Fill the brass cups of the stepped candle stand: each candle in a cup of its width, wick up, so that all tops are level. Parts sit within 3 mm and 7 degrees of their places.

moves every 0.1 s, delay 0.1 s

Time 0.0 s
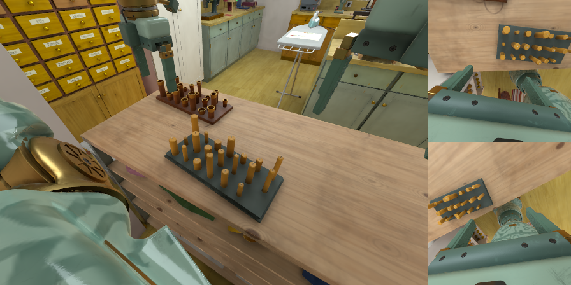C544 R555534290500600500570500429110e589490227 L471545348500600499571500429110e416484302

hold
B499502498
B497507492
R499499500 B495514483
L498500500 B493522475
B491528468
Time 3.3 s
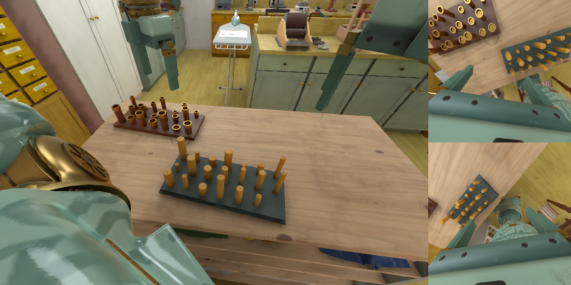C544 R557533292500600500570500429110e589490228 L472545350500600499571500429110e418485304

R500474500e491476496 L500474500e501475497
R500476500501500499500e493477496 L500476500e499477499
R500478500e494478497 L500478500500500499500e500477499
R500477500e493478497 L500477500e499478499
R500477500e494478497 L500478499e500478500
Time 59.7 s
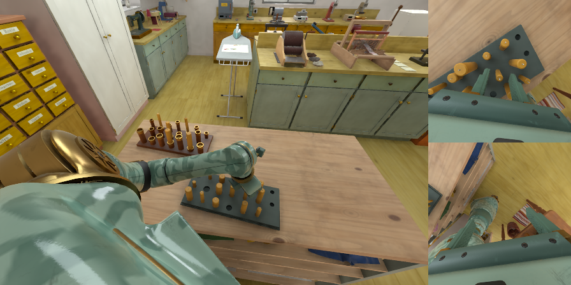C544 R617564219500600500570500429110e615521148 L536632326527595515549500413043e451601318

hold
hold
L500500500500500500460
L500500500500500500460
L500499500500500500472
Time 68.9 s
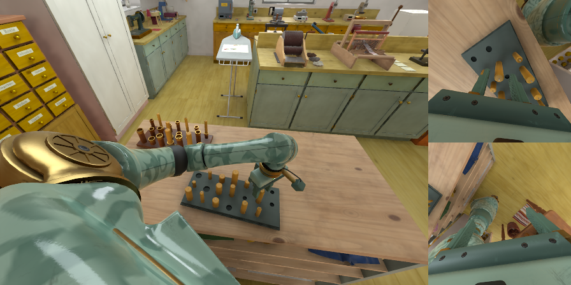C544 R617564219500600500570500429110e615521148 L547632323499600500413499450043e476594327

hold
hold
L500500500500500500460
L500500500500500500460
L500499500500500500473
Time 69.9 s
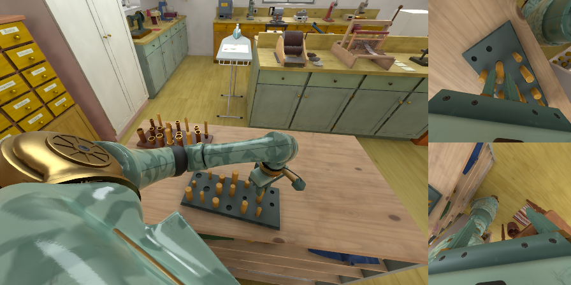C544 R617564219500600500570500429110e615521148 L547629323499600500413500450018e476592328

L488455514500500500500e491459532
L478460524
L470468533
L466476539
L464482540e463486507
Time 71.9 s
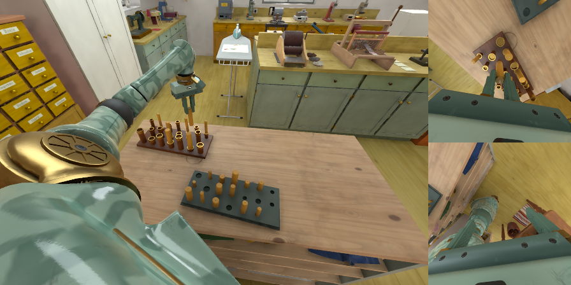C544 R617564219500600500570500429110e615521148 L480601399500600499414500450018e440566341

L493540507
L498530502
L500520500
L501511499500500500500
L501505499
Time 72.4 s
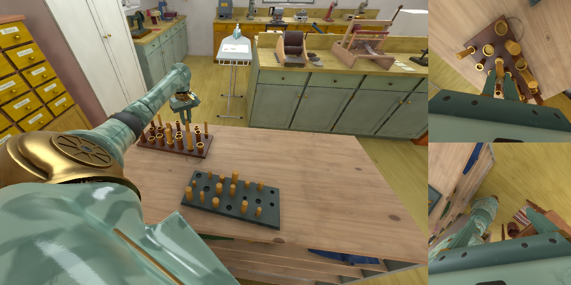C544 R617564219500600500570500429110e615521148 L475619403500600500414500449018e443574339

hold
L500500500
hold
hold
L500501500
L499504500
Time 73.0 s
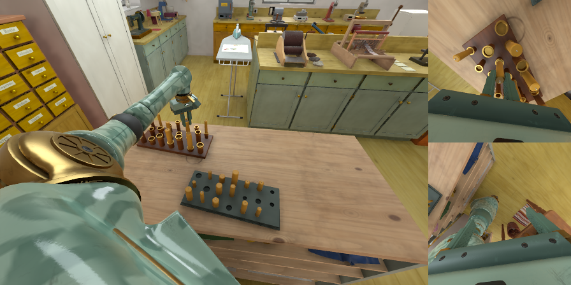C544 R617564219500600500570500429110e615521148 L476620403500600500414500449018e444574339

L499507499
L499509499
L499512500
L500514500
L500511499
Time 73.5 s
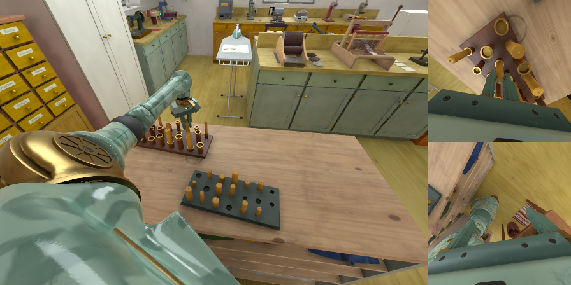C544 R617564219500600500570500429110e615521148 L475625404500600500414500449018e444576338

L500507499
L499504500
L499501500
hold
hold
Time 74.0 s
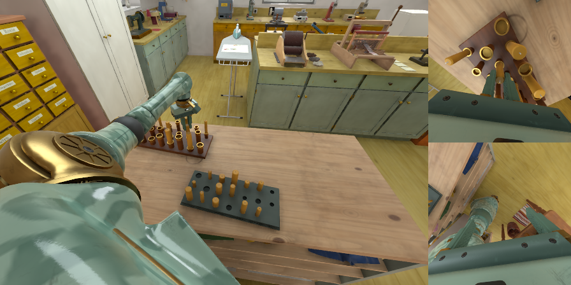C544 R617564219500600500570500429110e615521148 L475626404500600500414500449018e444576338

hold
L500500500
hold
hold
hold
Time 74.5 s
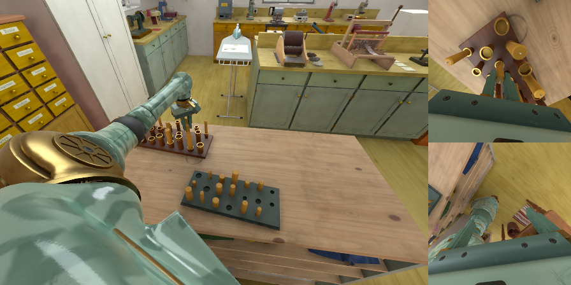C544 R617564219500600500570500429110e615521148 L476626404500600500414500449018e445576338

L499500500500500500525
hold
L500499500
hold
L500495499
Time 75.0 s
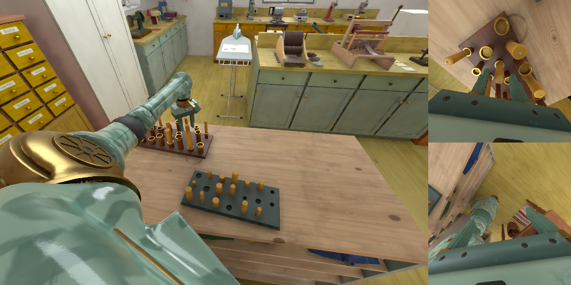C544 R617564219500600500570500429110e615521148 L476626404500600500414500449043e445576338

L500486498
L504476495
L512470486
L520470477
L528478467500501500500
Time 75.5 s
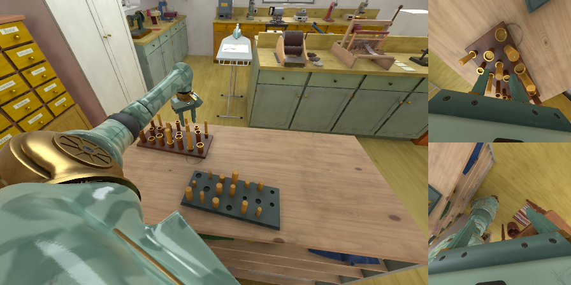C544 R617564219500600500570500429110e615521148 L479615399500600500414500449043e442574338

L533488461
L535497457
L536502457
L536505458e506507499
L536506458e511510499
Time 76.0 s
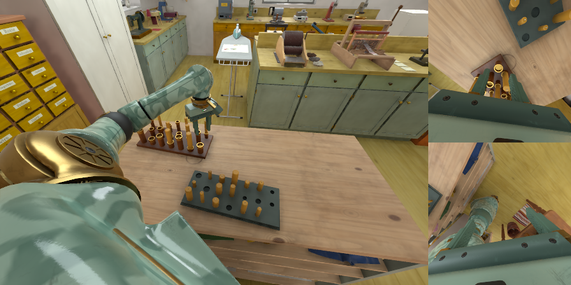C544 R617564219500600500570500429110e615521148 L497611378499600501414500450043e438572338

L536506457500501499500e514509500
L536506457e517509500
L536508457e521510500
L535509458e524511500
L533512460e526514498
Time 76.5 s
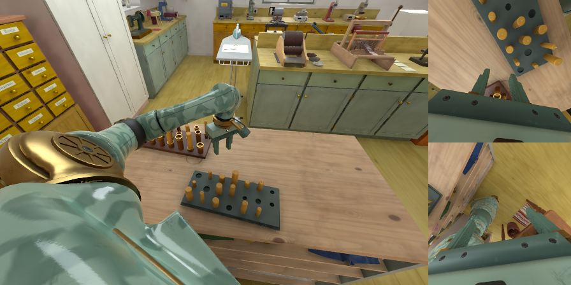C544 R617564219500600500570500429110e615521148 L516615355500600501413501450043e446578338

L529514466e524515495
L519515478
L509514488
L502511495
L500506499500501500500
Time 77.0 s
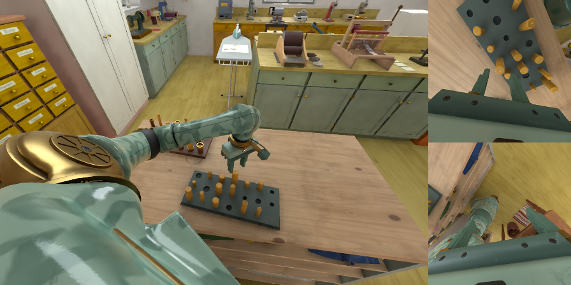C544 R617564219500600500570500429110e615521148 L527623342500600501413501451043e456584335

L500502500
hold
hold
L499506500
L499513500
L499518500
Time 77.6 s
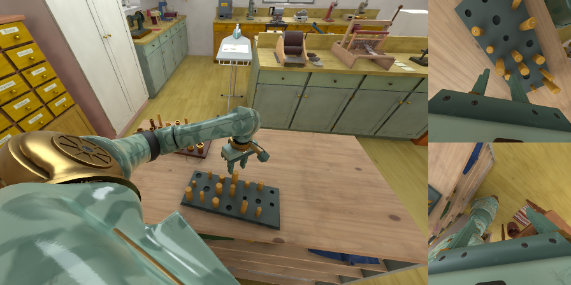C544 R617564219500600500570500429110e615521148 L527625342500600501413501451043e456586334

L499518500
L499514500
L499507500e500507494
L499503500
hold
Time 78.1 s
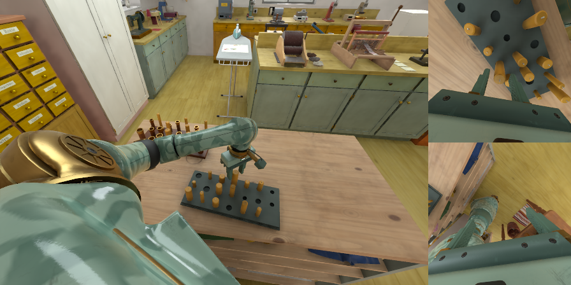C544 R617564219500600500570500429110e615521148 L526633342500600501413501451043e455591330

hold
hold
L500499499500500500460
L500499499500500500460
L500500500500500500477
hold
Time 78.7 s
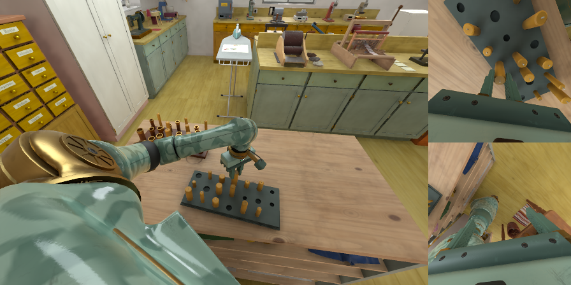C544 R617564219500600500570500429110e615521148 L526633342500600501413501451023e455591330

L500493500
L500482500
L496469503
L490458506
L481454512
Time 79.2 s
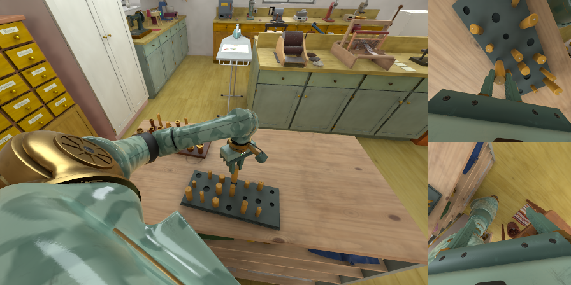C544 R617564219500600500570500429110e615521148 L525623343500600501413501451023e455587333

L471457518e474467515
L463465522e467473507
L458472525
L455478528500499500500
L453483529
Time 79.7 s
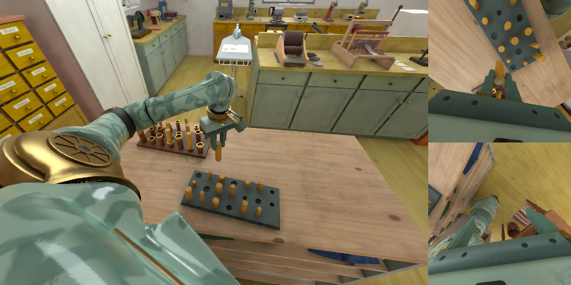C544 R617564219500600500570500429110e615521148 L507604354500600501413501451023e440570340

L453487529e464477491
L452490529e466480488
L452493529
L452495529
L453495529e478483488
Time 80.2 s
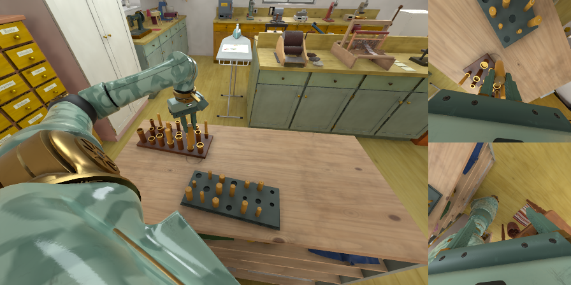C544 R617564219500600500570500429110e615521148 L481599369501600500413501450023e421558334

L453496529e486499489
L451498529e491510490
L450500528500499501500e495513492
L451503527e499513495
L452507527e503513498
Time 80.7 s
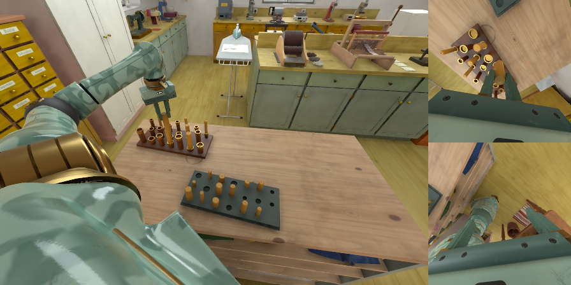C544 R617564219500600500570500429110e615521148 L456598386501600500414501450023e413557329

L453514528e507514501
L456521526e510515503
L462530521e512518503
L473538515e514521502
L485538509
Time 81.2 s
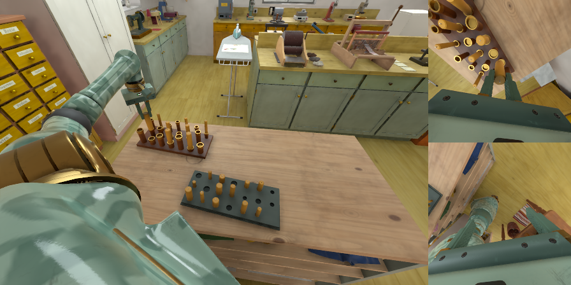C544 R617564219500600500570500429110e615521148 L433608399501600500414501449023e417564329

L494530504
L499520500500499501500
L502511499
L502505500
L501502500
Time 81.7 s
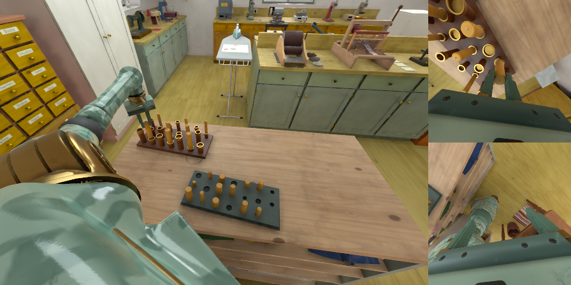C544 R617564219500600500570500429110e615521148 L430620401500600500414500449023e421571329

hold
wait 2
L500501500
L499504500
L499506500
L499508500
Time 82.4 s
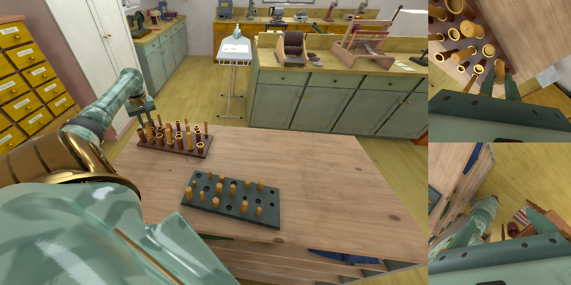C544 R617564219500600500570500429110e615521148 L430621401500600500414500449023e421571329

L499512500
L500514500
L500511499
hold
L500504499
